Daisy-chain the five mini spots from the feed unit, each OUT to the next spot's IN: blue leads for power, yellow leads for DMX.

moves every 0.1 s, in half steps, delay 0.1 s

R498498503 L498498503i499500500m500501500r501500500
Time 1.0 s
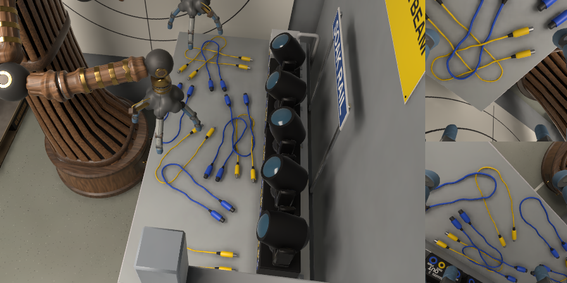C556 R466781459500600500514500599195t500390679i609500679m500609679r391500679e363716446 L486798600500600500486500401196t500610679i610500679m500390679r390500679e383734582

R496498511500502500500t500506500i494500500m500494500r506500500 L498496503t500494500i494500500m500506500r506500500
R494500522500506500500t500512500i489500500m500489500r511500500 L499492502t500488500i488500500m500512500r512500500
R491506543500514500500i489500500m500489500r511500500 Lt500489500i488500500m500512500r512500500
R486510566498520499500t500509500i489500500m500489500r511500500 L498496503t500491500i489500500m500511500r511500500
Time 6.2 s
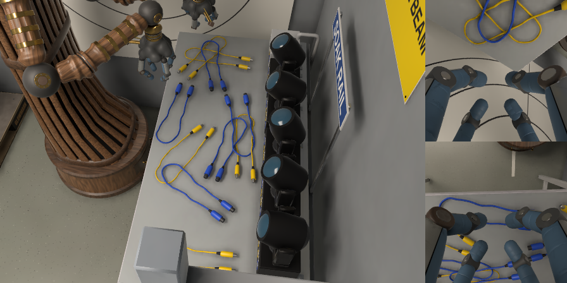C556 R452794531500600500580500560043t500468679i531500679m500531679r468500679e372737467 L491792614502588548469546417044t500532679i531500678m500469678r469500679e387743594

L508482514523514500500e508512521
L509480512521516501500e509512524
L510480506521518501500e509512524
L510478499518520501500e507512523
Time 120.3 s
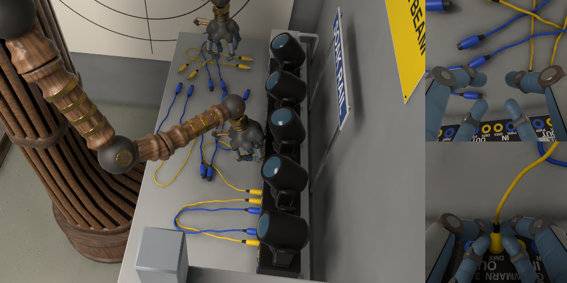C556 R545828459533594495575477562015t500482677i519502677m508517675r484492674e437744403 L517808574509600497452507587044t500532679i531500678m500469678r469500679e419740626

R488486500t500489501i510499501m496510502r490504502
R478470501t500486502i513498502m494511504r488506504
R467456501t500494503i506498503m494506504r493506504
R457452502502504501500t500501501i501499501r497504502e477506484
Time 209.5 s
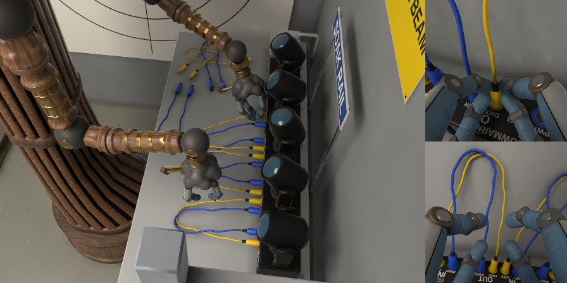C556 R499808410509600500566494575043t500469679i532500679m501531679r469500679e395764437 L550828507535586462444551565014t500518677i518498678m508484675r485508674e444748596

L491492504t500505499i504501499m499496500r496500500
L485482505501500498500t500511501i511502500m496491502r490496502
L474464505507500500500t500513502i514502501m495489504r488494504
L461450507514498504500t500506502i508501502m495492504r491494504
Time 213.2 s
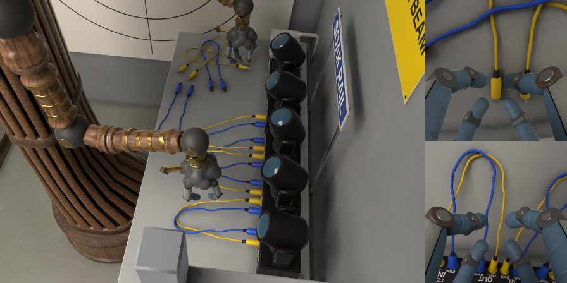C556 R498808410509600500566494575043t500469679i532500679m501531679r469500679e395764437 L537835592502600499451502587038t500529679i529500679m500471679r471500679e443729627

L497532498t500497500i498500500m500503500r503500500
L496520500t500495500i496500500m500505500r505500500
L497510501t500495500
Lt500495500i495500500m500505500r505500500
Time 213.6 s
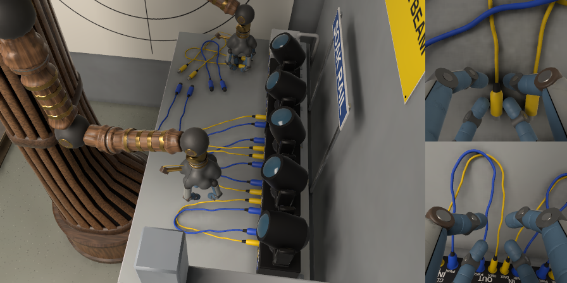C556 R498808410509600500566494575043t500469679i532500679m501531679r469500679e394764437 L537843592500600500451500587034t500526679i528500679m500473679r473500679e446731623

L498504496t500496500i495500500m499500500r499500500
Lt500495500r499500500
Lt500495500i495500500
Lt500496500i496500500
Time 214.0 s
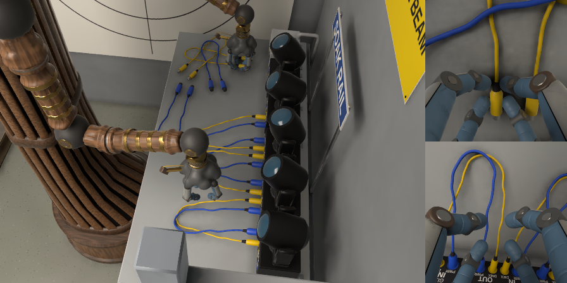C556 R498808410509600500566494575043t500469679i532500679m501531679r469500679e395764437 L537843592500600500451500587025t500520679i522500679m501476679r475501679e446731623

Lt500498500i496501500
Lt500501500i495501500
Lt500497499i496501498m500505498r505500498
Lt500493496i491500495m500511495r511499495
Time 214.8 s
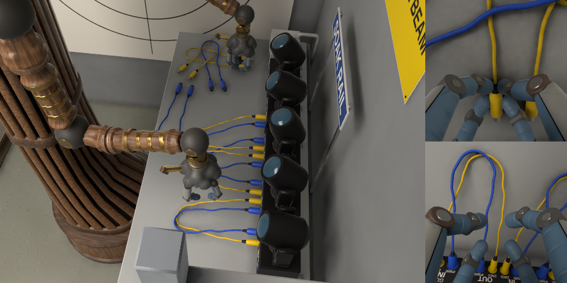C556 R498808410509600500566494575043t500469679i532500679m501531679r469500679e395764437 L537843592500600500451500587017t500515677i517498677m502478677r479502676e446731623

L498478496m496510496r507495497
L498458492i488505494r506494497
L500440484499496497500i489503494m497510495r509497496
L504430465499494497500
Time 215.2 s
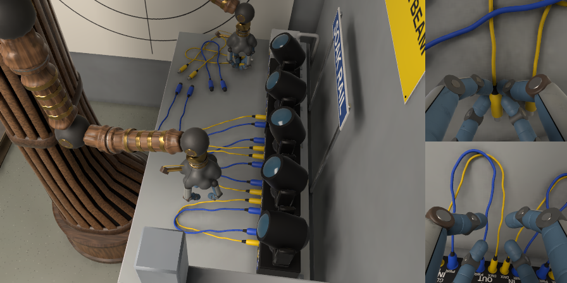C556 R498808410509600500566494575043t500469679i532500679m501531679r469500679e395764437 L537839591500600500451500587016t500514677i517497677m503479677r480503676e445731625

L505430445499492497500e512490503
L508444428499488495500e517496491
L511462423499488495500
L512490421499488495500
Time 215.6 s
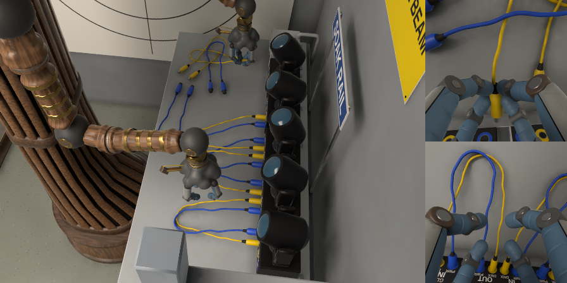C556 R498808410509600500566494575043t500469679i532500679m501531679r469500679e395764437 L539825581504600499445503583016t500514677i516497677m503480677r481504676e445729626

L514514425499488495500
L519526444499492495500
L520526466499496495500
L518518485
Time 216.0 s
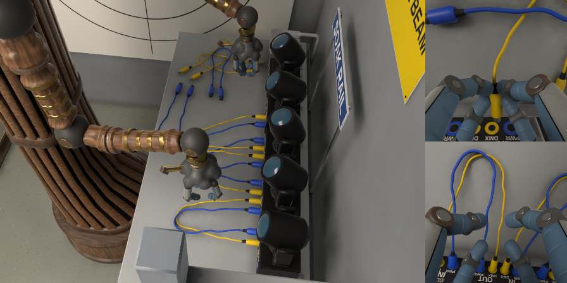C556 R498808410509600500566494575043t500469679i532500679m501531679r469500679e395764437 L543827565507600499439505579015t500514677i516497677m503480677r481504676e450733618

L510510494
L504504498
L499500497500500500500
hold
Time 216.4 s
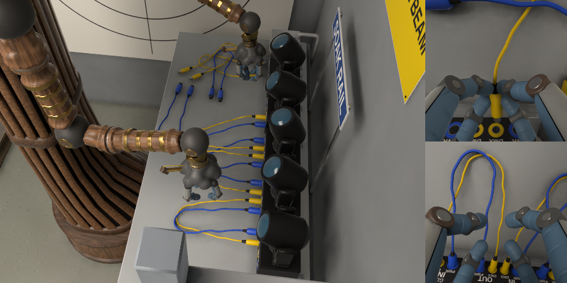C556 R498808410509600500566494575043t500469679i532500679m501531679r469500679e394764437 L546830564509600499438507578015t500514677i516497677m503480677r481504676e452733615

hold
hold
L505496499499502497500
L515496498500506496500
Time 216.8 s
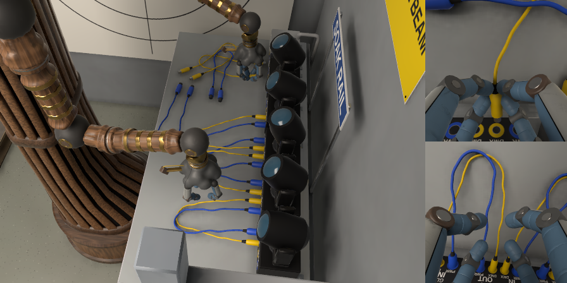C556 R498808410509600500566494575043t500469679i532500679m501531679r469500679e394764437 L546830563509600499438507578015t500514677i516497677m503480677r481504676e452733614

L518498497499506497500
L516498496499504497500
L513496498
L510496499
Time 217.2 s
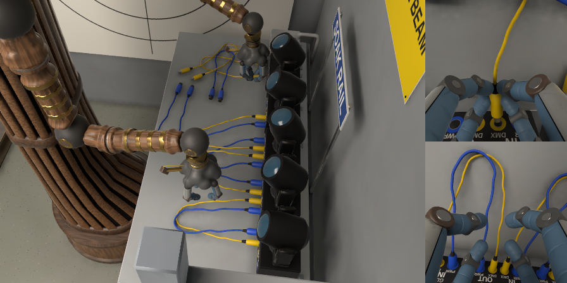C556 R498808410509600500566494575043t500469679i532500679m501531679r469500679e394764437 L551830563511599498442508581015t500514677i516497677m503480677r481504676e454733614

L510498499
L508498498
L507496497
L505496499
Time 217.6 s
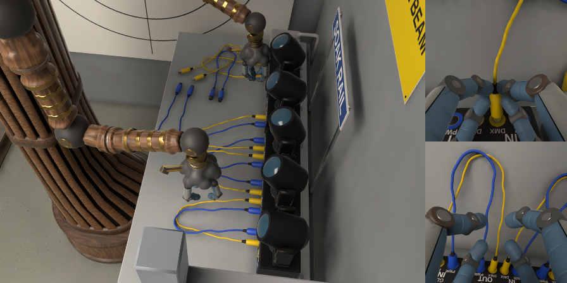C556 R498808410509600500566494575043t500469679i532500679m501531679r469500679e394764437 L553830563511599498442508581015t500514677i516497677m503480677r481504676e456732612

hold
hold
hold
L501498498498500492500t500485491i478502486m496521488r519496488e493502508
L501498498496500484500t500475482i465502473m496534475r533496476
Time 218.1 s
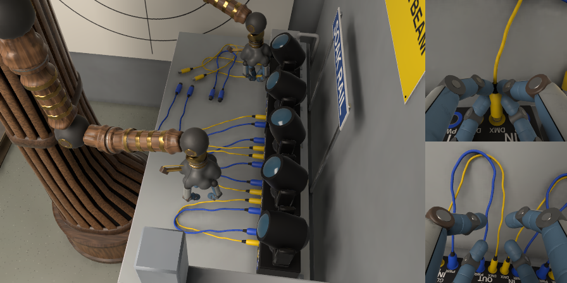C556 R498808410509600500566494575043t500469679i532500679m501531679r469500679e394764437 L553830563511599498442508581015t500515677i516497677m504480676r481504676e457732612

L498498499496500479500t500471478i460502466m496539469r537495470
L500496500496500479500i461504468r533494474
L503494499498498480500r531493475
L504490500499498483500i463506470r531493476
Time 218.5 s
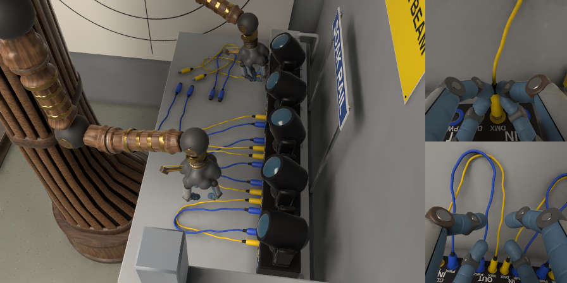C556 R498808410509600500566494575043t500469679i532500679m501531679r469500679e395764437 L554830563523597495443517581012t500513676i513495675m504482675r486506673e449735615

L507488500r531492476
L512488500499500495500
L516488500i464507471m495537471r530490476
L521486501
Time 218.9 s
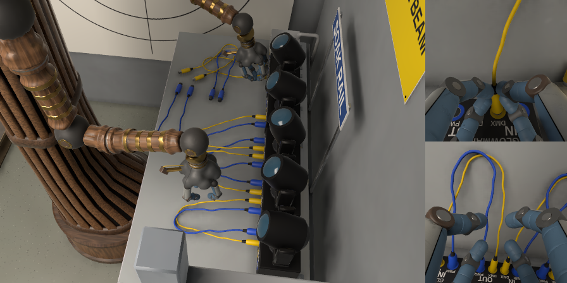C556 R498808410509600500566494575043t500469679i532500679m501531679r469500679e395764437 L554829563529595495445522580011t500513676i512495674m504483675r487507673e445736616

L522488499
L519492500i464509470r529489476
L523492500t500473480i463505470m495536471r531492474
L526492499
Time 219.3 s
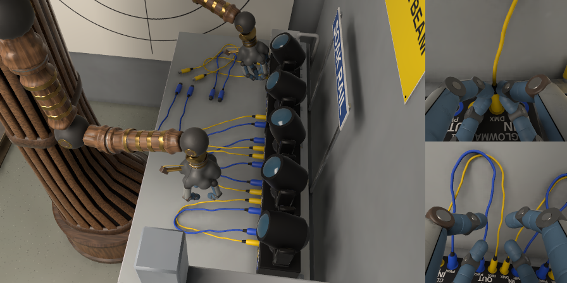C556 R498808410509600500566494575043t500469679i532500679m501531679r469500679e395764437 L556828563529596495444521580010t500513676i513496675m505483675r487508673e447736616

L526492499
hold
hold
L513494501t500485491i479502487m497519488r517496489
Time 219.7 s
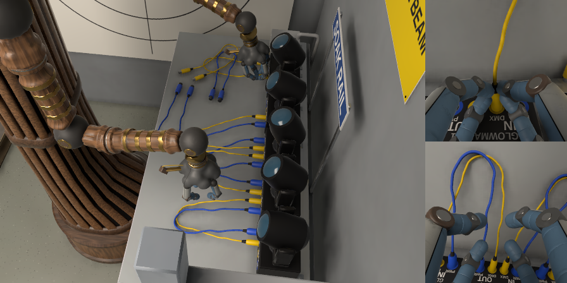C556 R498807411509600500566494575043t500469679i532500679m501531679r469500679e395764436 L556828563528596495444521581010t500514676i513496675m506484675r488508673e449735615

L504496500t500499500i499500500m500500501r500499500
L498498499t500501500i501500500m500499500r499500500
L494500499t500501500i501500500m500498500r498500500
Lt500501499i501499499m500498499r499500499
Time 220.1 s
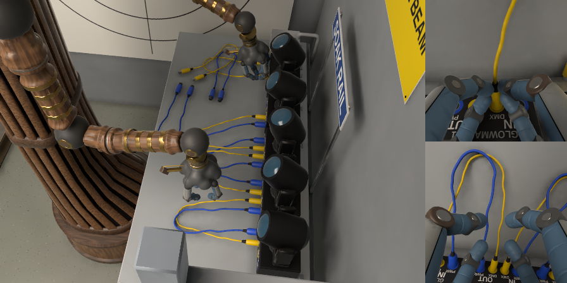C556 R498808410509600500566494575043t500469679i532500679m501531679r469500679e395764436 L556828563530595495445522580014t500516678i515497676m506483676r486508674e447736616

Lt500498498i498499499m500501499r502500499
L492492498t500504499i504500500m500496500r496499500
L487484499t500512501i512502502m497490502r489496503
L478470501501498498500t500514502i513503503m496490503r488496504e488494516
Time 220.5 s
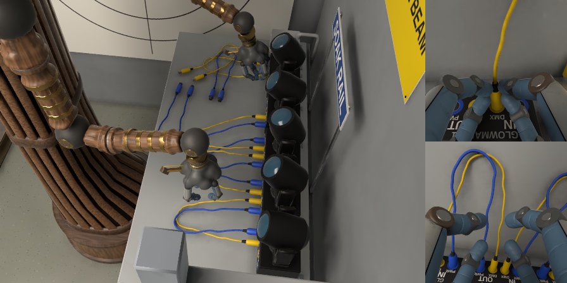C556 R498808410509600500566494575043t500469679i532500679m501531679r469500679e395764437 L556828563531595495445523580017t500517676i516496675m506481675r484508674e445737616

L470458503499496497500t500504502i505503503m496497503r495494504
L463452511499496497500i500502502m497501502r499495503
L463456522499494497500i498501501
L478472545499494497500
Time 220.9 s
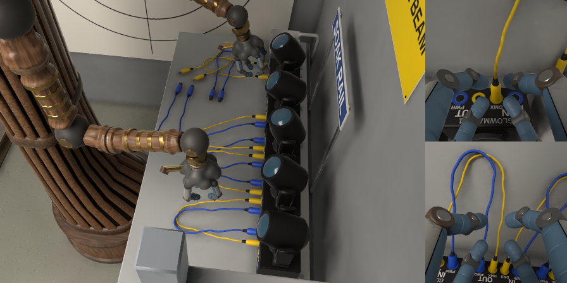C556 R498808410509600500566494575043t500469679i532500679m501531679r469500679e394764437 L550819564533594495443524579033t500527679i526499679m501474678r475502678e438736621

L497490568499496497500r500499500
L511504588499496497500
L518510595
L520514591501498498500r499500500e497480524
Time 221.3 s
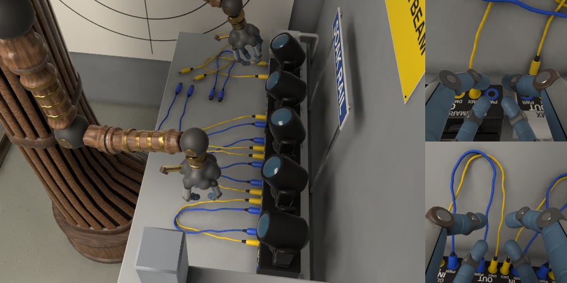C556 R498808410509600500566494575043t500469679i532500679m501531679r469500679e395764437 L548817578536593496441526576031t500525679i525500679m500475679r475500679e431735627

L517516580502496497500e500484519
L512514558
L505510535
L502504515
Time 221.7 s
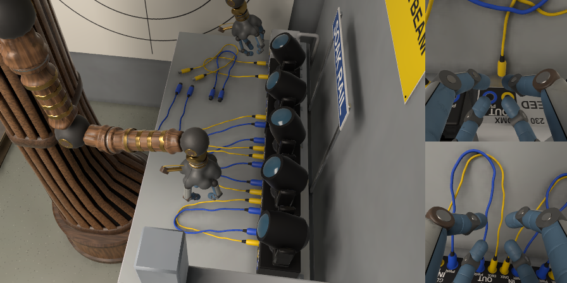C556 R498808411509600500566494575043t500469679i532500679m501531679r469500679e395764437 L552820596537593497440526575030t500525679i525500679m500475679r475500679e430732632

hold
L497498498
hold
L498500499t500498500i497500500m500502500r503500500
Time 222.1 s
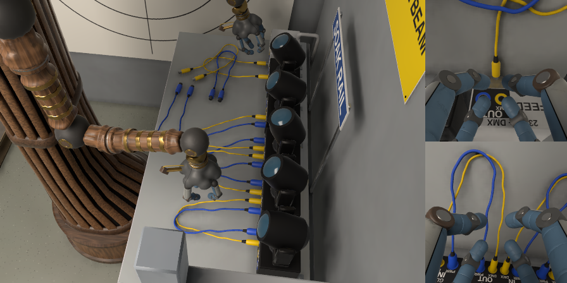C556 R498808410509600500566494575043t500469679i532500679m501531679r469500679e395764437 L553821598537593497440526575030t500525679i525500679m500475679r475500679e430731632

L501514498t500495500i495500500m500504500r505500500
L505530496i495500500m500505500
L510548494t500495500i495500500m500505500r505500500
L514562497t500498499i496500498m500503498r503500498
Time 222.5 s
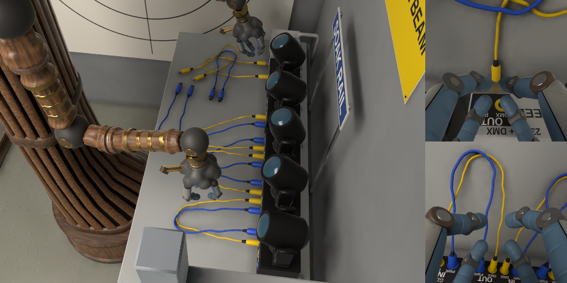C556 R498808410509600500566494575043t500469679i532500679m501531679r469500679e395764437 L554826598537593497440526575022t500521679i521500679m500479679r479500679e431732630

L515560498499500497500t500495498i491500496m500508496r508500496
L513548498t500499499i498500499m500502499r502500499
L508536498t500496499i494500498m500506498r506500498
L507524497t500494497i492500496m500508496r509500496
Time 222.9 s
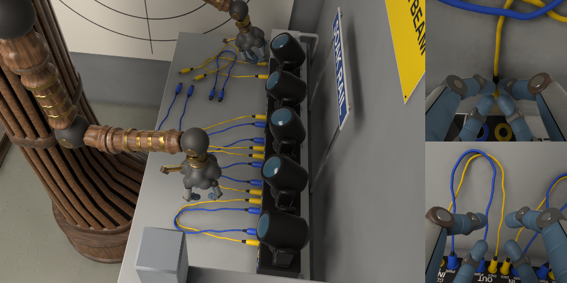C556 R498808410509600500566494575043t500469679i532500679m501531679r469500679e395764437 L558839598537593496440527575013t500517677i515500677m500484677r484500677e436735624

L505514499t500493496i489500494m500511494r511500494
L502514497t500498499i494500497m499504498r504500498
L497514498t500501500i496500498m499502499r502500499
L490514501r501500500
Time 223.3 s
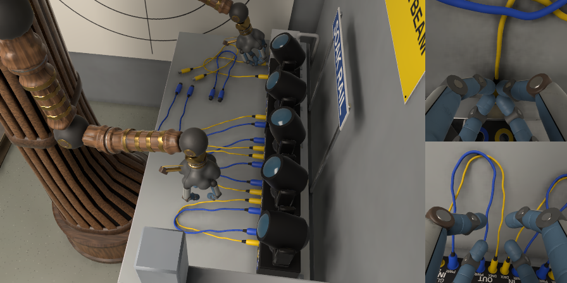C556 R498808410509600500566494575043t500469679i532500679m501531679r469500679e395764437 L558841597539592497440528575008t500514676i515500677m501487675r487500675e438736622

L480514502e493500503
L471514501t500500501
L471512501m500503499
L477512500501500505500
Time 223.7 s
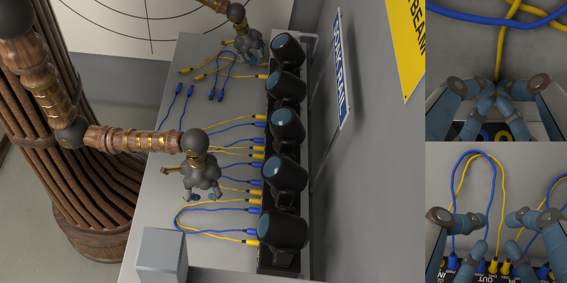C556 R498808410509600500566494575043t500469679i532500679m501531679r469500679e395763437 L556841598539592497441528575011t500514676i513499676m500484676r485497676e435736624

L484512500501500514500t500502501i500501500m500501500r501502500
L489512498502500524500t500506502i505501501m500497501r497502502
L494514499503500530500t500510502i511501502m499492502r491502503
L494518499502500532500t500509502i511501503m499492502r490503503
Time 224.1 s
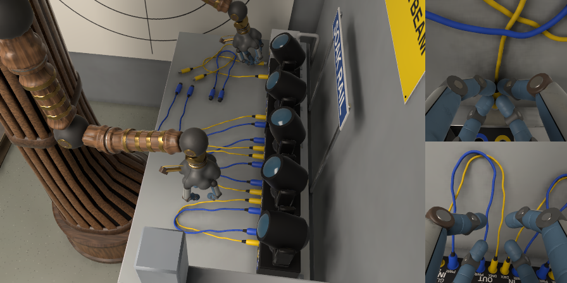C556 R498808410509600500566494575043t500469679i532500679m501531679r469500679e395763437 L553841598530595498438521576017t500518678i515500677m501482677r484496676e437735624

L495520497501500529500i508500502m499493502r489505504
L496518495501500529500r489506506
L500508496501500529500i503500501m500498500r495503502
L500506496502500524500t500500501i500500501m500503499r502500500
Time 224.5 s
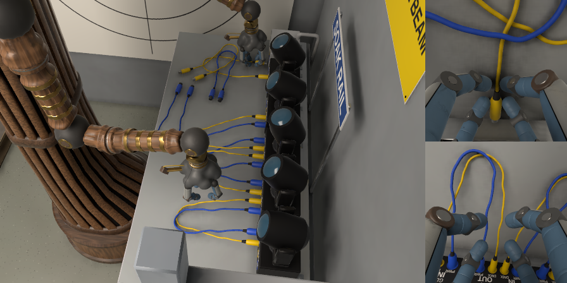C556 R498808410509600500566494575043t500469679i532500679m501531679r469500679e395764437 L552843599510600499435507576028t500521677i522500678m500474679r473501680e451730621

L497504493501500514500t500498501i498500501m500506499r507499499
Lt500497501r506498500
Lt500496500i496500500m500499500r500499500
Lt500496500i495500500
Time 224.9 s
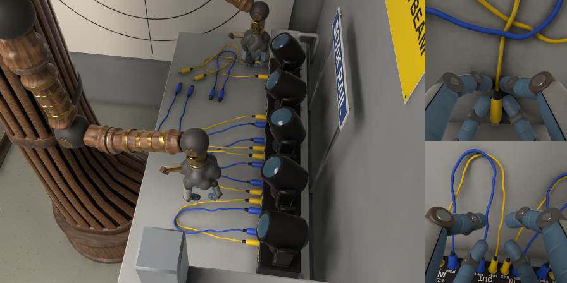C556 R498808410509600500566494575043t500469679i532500679m501531679r469500679e394764437 L553843598501600500435501576024t500520679i521500679m501477679r476501679e460727616

Lt500495500
L497504498i496500500
Lt500496500i496500500
Lt500495500i495501500
